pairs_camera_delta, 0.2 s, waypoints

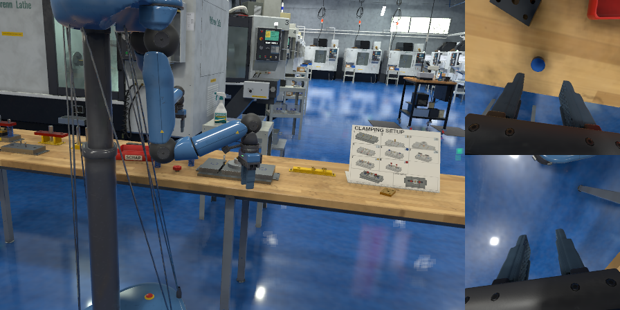R 55 105 1394, -5 96 27, -34 -27 90, 38. L -330 -152 2258, -5 96 26, -98 -10 17, 52. Base. Camera 600, 5 -96 -27

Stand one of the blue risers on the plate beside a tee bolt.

R: position x=+1 y=+2 z=+0 rotation rx=+0.2 ry=-0.3 rz=-0.3 | L: position x=+2 y=+0 z=-1 rotation rx=+0.0 ry=+0.0 rz=+0.1 | base forward=-9 left=+12 turn_left=-1.6
